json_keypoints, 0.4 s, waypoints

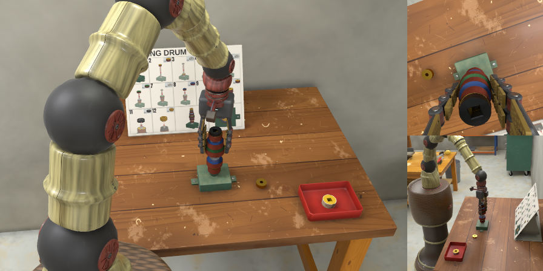R 587 -174 950, 0 0 -100, 3 100 0, 56. Camera -368 -258 1783, 76 10 -64, 13 -99 1
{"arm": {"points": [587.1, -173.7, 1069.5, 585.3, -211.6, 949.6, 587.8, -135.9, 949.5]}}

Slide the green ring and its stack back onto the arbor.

{"arm": {"points": [587.4, -173.4, 1047.9, 585.8, -206.6, 927.9, 588.0, -140.3, 927.8]}}
